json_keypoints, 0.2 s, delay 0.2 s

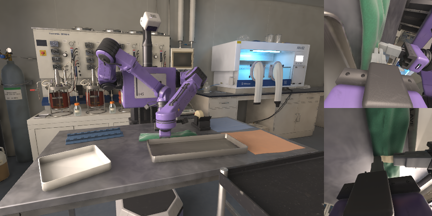R 333 18 24, 27 -7 -96, 93 -24 28, 0. L 383 5 39, -82 21 -54, -52 14 84, 2. Base. Camera 1182 -243 330, -94 28 -20, 29 96 0
{"right": {"points": [300.3, 26.5, 139.5, 323.9, 20.6, 21.6, 342.5, 15.8, 27.3]}, "left": {"points": [481.1, -20.3, 103.4, 377.5, 6.3, 47.8, 388.8, 3.4, 29.7]}, "base": [0.0, 0.0, 0.000]}

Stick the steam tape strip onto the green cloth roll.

{"right": {"points": [300.7, 26.4, 137.5, 324.1, 20.5, 19.5, 342.7, 15.7, 25.2]}, "left": {"points": [481.4, -20.3, 104.1, 373.8, 7.3, 55.0, 392.8, 2.4, 24.2]}}
